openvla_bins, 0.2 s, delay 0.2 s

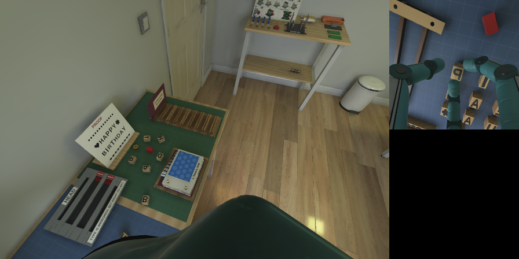R -558 544 417, -17 74 65, 60 -45 67, 31, tips 0 -24 152, 21 12 152, -21 12 152. Base. Head -52 52. Camera 737, 0 -62 -78

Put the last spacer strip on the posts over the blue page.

114 143 120 117 117 126 54 128 128 128 128 128 128 128 128 128 128 128 128 128 128
